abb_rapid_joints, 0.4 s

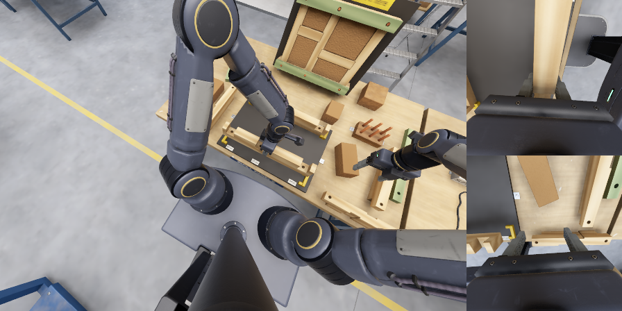R joints 9 15 -9 112 -22 49 -3, 383 -341 192, 0 0 -100, 0 -100 0, 79. L joints -23 41 12 119 -42 39 -22, 336 22 119, 0 0 -100, -100 3 0, 38. Torso joints 587. Base. Head 28 69. Camera 22 25 754, 32 17 -93, 46 -89 0
T_ROB_R: MoveAbsJ [8.7,14.7,-9.2,112.3,-22.4,49.1,-3.3], vmax, fine, tool0;
T_ROB_R: g_MoveTo 79.1;
T_ROB_L: MoveAbsJ [-22.7,41.4,12.2,119.5,-41.8,39.1,-21.8], vmax, fine, tool0;
T_ROB_L: g_MoveTo 37.9;
Set_torso [586.5];
Set_base [0.0,0.0,0.0];
Set_head [27.5,68.8];

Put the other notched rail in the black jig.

T_ROB_L: MoveAbsJ [-25.0,46.8,9.2,119.8,-46.2,33.5,-18.5], vmax, fine, tool0;
T_ROB_L: g_MoveTo 28.0;
Set_base [-0.1,0.0,0.0];
